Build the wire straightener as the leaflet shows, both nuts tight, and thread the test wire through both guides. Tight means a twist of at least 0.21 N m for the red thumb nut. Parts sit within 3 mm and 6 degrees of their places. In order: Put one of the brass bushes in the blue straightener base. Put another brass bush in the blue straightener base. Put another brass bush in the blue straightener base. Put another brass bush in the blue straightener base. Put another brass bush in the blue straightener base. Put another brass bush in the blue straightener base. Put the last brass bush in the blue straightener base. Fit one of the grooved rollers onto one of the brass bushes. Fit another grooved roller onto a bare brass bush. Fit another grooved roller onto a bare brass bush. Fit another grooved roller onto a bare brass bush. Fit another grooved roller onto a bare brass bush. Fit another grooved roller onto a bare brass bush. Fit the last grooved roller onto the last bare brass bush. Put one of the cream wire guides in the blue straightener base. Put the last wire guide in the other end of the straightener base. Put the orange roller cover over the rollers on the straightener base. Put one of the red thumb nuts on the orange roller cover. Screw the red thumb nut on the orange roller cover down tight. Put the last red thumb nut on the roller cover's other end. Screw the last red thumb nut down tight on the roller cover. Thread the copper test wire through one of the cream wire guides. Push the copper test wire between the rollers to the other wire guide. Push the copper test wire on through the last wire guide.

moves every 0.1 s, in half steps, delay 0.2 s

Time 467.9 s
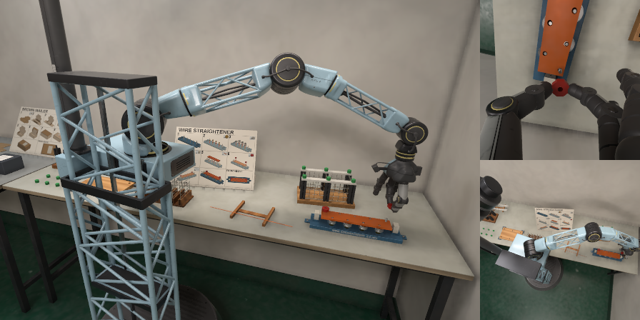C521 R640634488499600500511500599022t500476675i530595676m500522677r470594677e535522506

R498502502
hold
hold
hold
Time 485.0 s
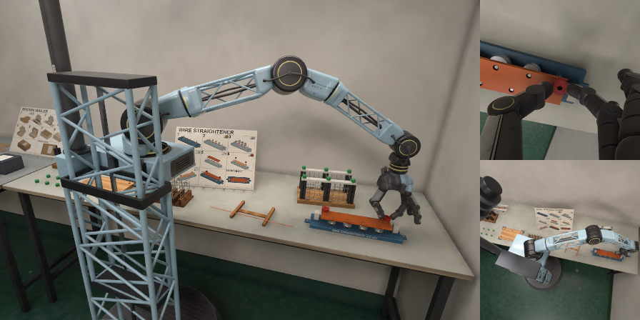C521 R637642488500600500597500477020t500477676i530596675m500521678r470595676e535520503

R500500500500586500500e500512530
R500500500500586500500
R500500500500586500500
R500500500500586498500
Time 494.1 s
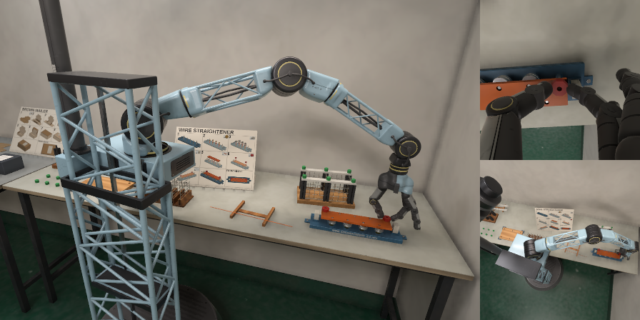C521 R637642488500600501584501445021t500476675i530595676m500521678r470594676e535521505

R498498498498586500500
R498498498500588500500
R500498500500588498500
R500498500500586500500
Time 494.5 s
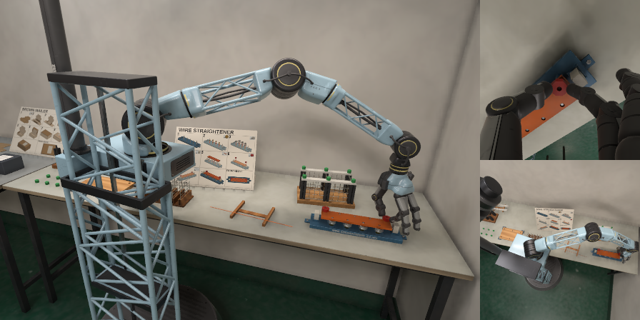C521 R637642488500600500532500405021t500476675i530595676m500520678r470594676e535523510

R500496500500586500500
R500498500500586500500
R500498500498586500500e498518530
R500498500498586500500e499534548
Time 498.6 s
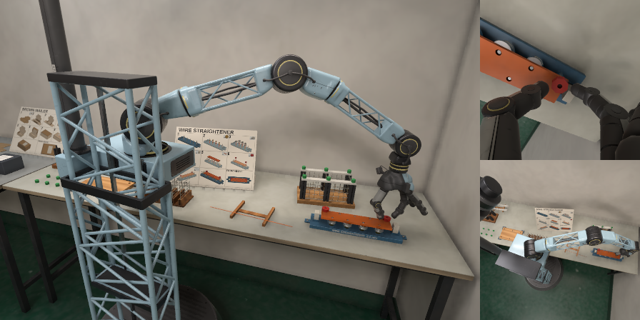C521 R637641488500600500594500534034t500470676i530624657m500528678r470624657e535518498

R500500500500410500500
R500500498500412500500
R500500502500412500500
R500500500500410500500
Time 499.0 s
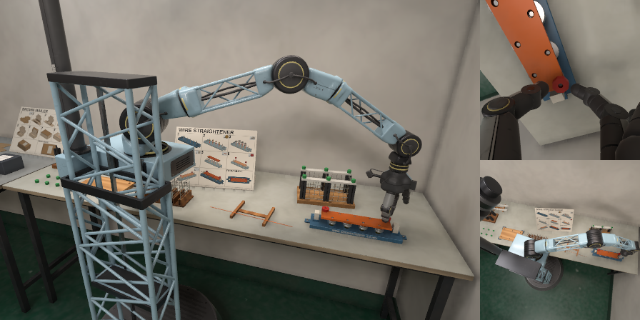C521 R637641488500600500551500586034t500470676i530624657m500528678r470624657e535517491

R500500500500410500500
R498502500498410500500
R498502500498410500500
R500502500500412500500
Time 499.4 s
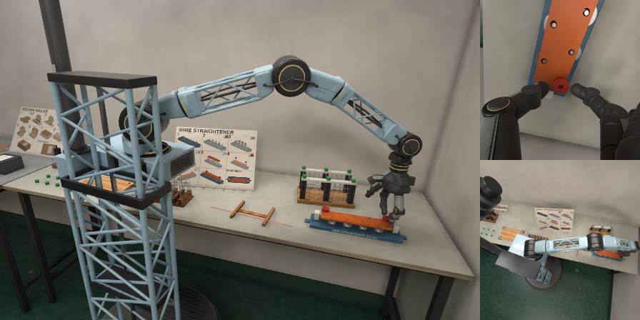C521 R637641488500600500484500599034t500470676i530625657m500528678r470624657e534517486

R500502500500416500500
R498502500500424500500
R498502502500450500500
hold
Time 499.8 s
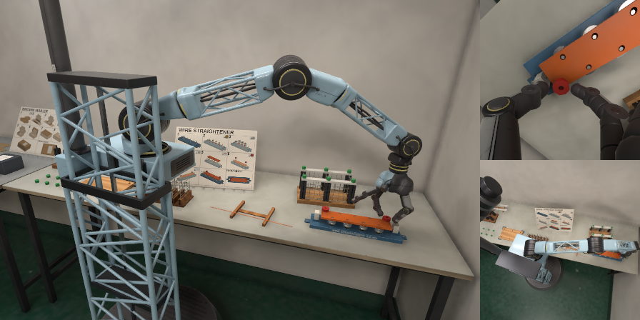C521 R637641489500600500428500569034t500470676i530625657m500528678r470624657e534518480

R500500500500498500500
hold
Rt500501500m500499500
Rt500504500m500495500
R500502500t500505500m500494500
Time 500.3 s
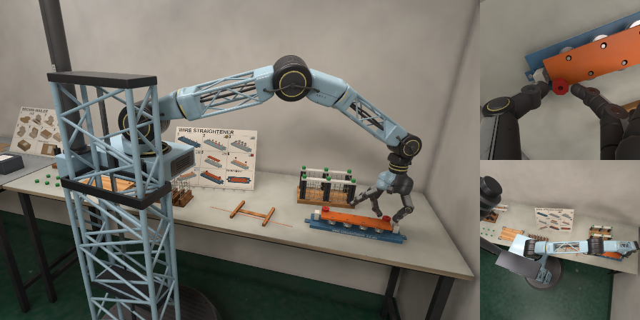C521 R637642489500600500422500563034t500470676i530625657m500528678r470624657e534519479

Rt500505500m500494500
Rt500505500m500499500
Rt500505500
Rt500502499i500499501m500494498r500499501
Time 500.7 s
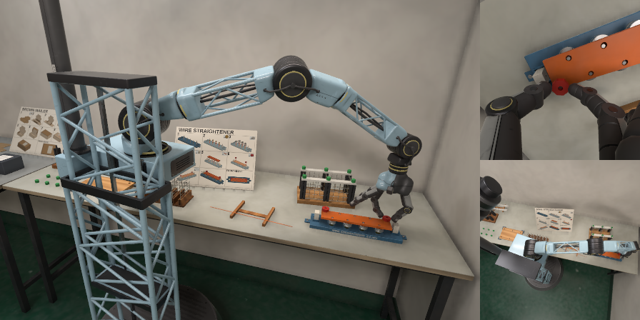C521 R637642489500600500423500563025t500476676i530625657m500523679r470624657e534519479

R500502500500520500500t500506498i500494505m500485495r500494505
R500502500500550500500t500511495i500493506m500477491r500493506
R500500500500574500500t500512495i500492506m500477491r500492506
R500500498500586500500t500513495i500492506m500477491r500492506
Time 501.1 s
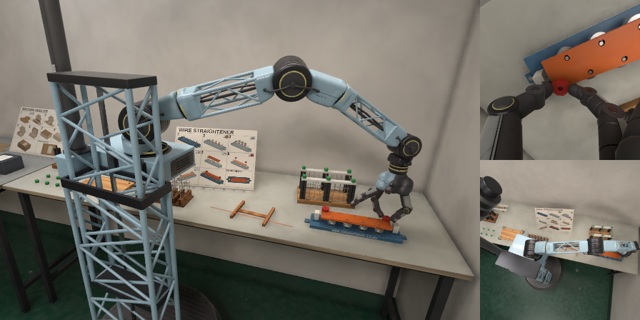C521 R637642489500600500435500576021t500477675i530620661m500522678r470620661e535519481

R502500498500590500500i500492506r500492506
R502500498500590500500i500492505r500492505
R500500498500590500500t500512496i500492505r500492505
R500500496500592500500i500492505r500492505
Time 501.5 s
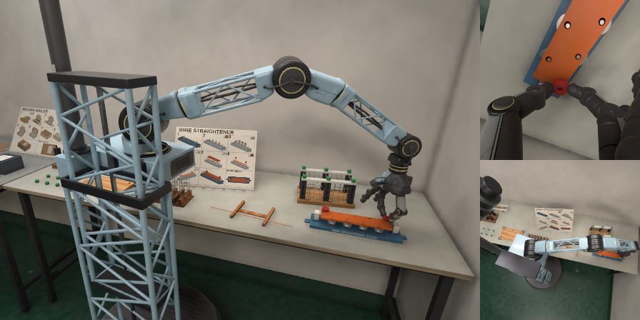C521 R637642489500600500496500600020t500478675i530610668m500521678r470610668e535518487

R502500496500590500500i500492505r500492505
R502500496500590500500i500492504r500492504
R500500498500590498500
R500500498500590498500t500508497i500496502m500483494
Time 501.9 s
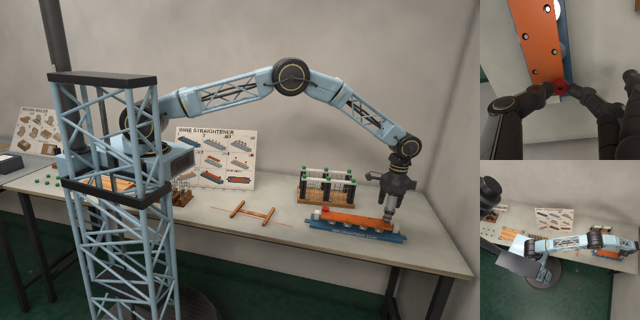C521 R637642488499600500561500579020t500478675i530600674m500521678r470600674e535519492

R502500498500590500500t500505499i500501499m500489497r500502499
R502500496500592500500t500502499i500507496m500492498r500507496
R500500498500590500500t500503499i500511494r500511494
R500500500500590500500i500511494m500494498r500511494
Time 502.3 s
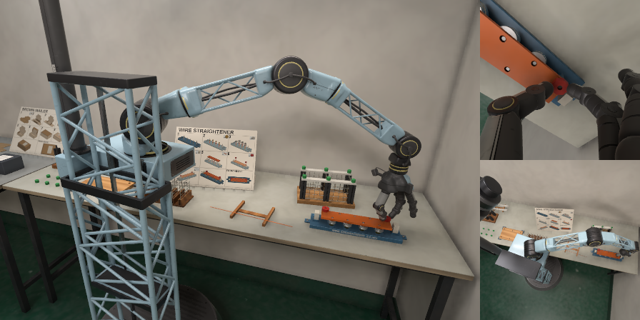C521 R637642488500600500598500522021t500476676i530600674m500521678r470600674e535519498

R500502500500590500500i500508495r500508495
R498502500500590500500t500505498i500505497r500505497
R498500500500590500500i500503498r500503498
R500500500500588500500i500502499
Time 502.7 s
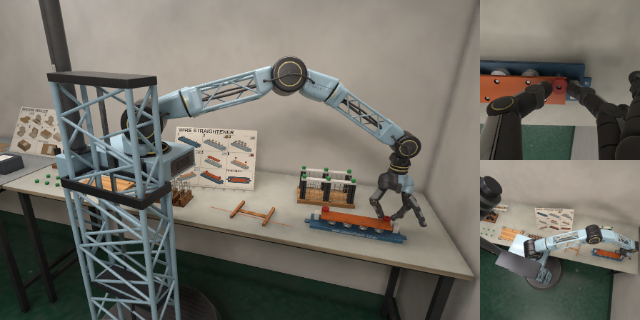C521 R637642488500600500589500455021t500476676i530611667m500520678r470611667e535520504

R500500500500586500500
R500500500500586500500
R500502500500586500500
R500502500500586500500
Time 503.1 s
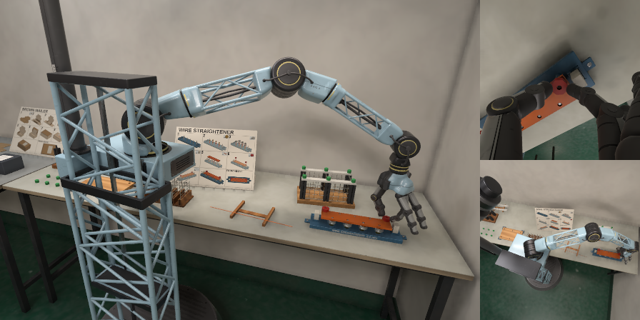C521 R637642488500600500549500413021t500476675i530613666m500520678r470613666e535522507

R500500500500588500500
R500500500500588500500
R502502500500586500500
R500502500498586500500e500522530
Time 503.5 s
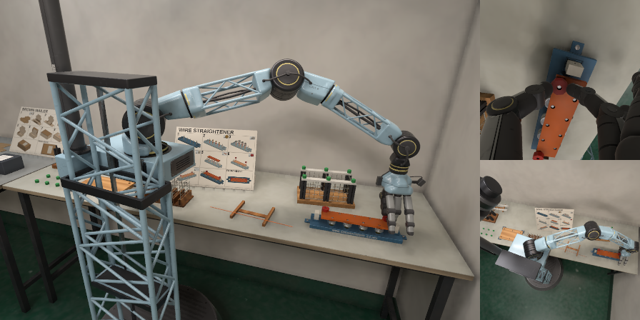C521 R637642488500600501476501403020t500477675i530613666m500520678r470613666e535524513

R500502500498586500500e497536550
R500504500500588500500e498556562
R500504500500592500500e498566562
R500502500500588500500e497554546
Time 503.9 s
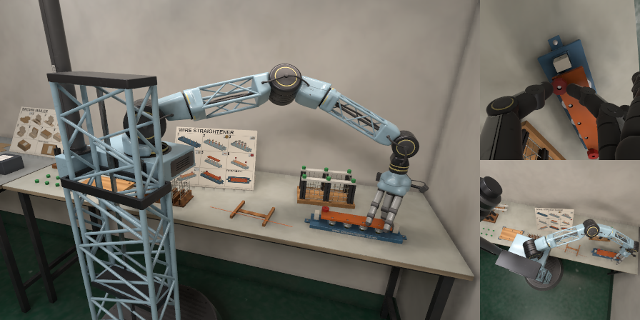C521 R637642488500600500421500439020t500477675i530613666m500520678r470613666e535532523

R500502502500578500500
R500502500500554500500
hold
R500502500498504500500
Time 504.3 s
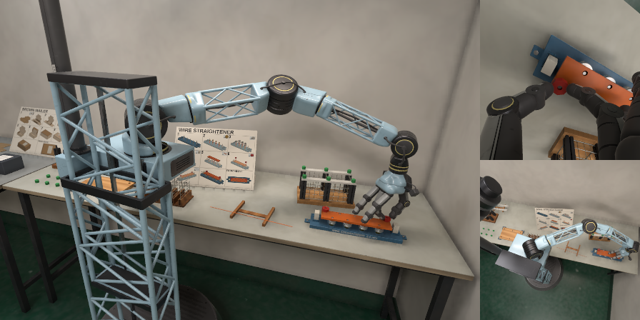C521 R637641488500600501400500492020t500478675i530613666m500521678r470613666e534539529

hold
R500502500500498500500
hold
Rr500501499
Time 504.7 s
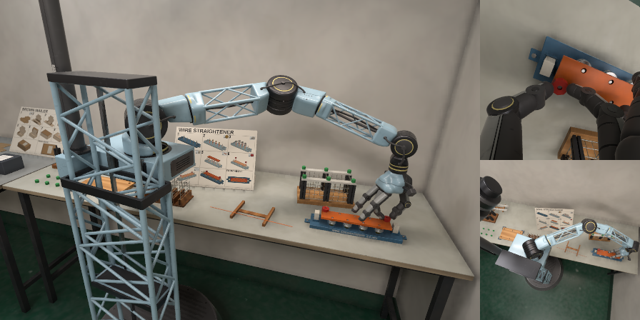C521 R637641488500600500400500494020t500478675i530613666m500521678r470613666e534539529

Rt500501500m500497499
Rt500499500m500500501r500500501
R500500500m500501500r500500501
Rt500499500
R500500500t500499500m500501500r500499500
R500498498t500498500m500502500r500499500
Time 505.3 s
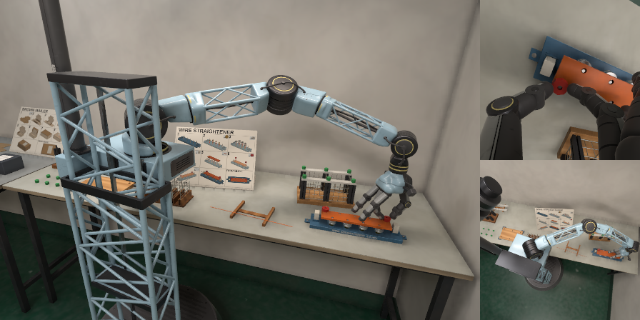C521 R637641488500600500400500493022t500477675i530613666m500522678r470614666e534539529

R500498498500478500500t500495500m500505500e501484488
R500496498500442500500t500496500r500499500e502460470
R500494500500420500500i500505496r500510493e503452460
R500494500500412500500t500498501i500508494r500512491e501448452
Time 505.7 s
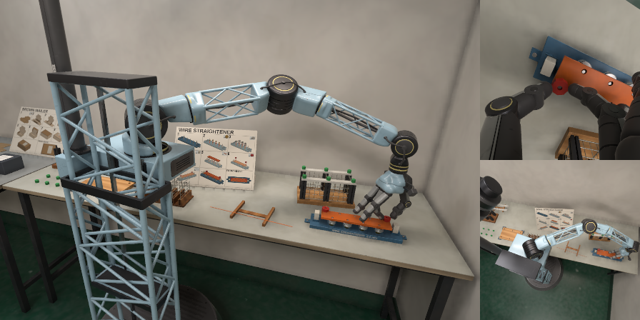C521 R637641488500600500401500487026t500475675i530613666m500524678r470608670e534538528

R500496502500410500500t500498501i500509493r500512491e502446438
R500496500500412500500i500506495
R500496500500414500500i500504497r500506495
R498500504500414500500t500499500
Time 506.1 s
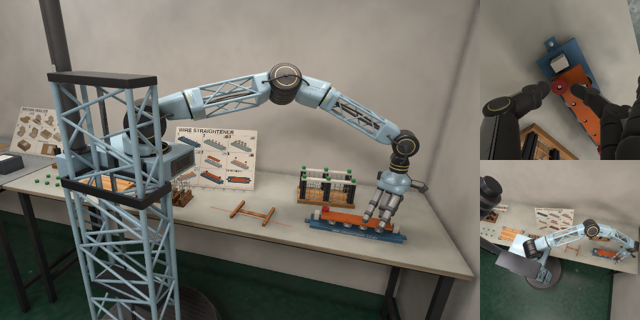C521 R637641488500600500435500424033t500471676i530621660m500527678r470615665e535525515

R500500502500414500500r500505496
R500498498500414500500r500505496
R500498500500414500500r500505496
R498500500500414500500r500505495
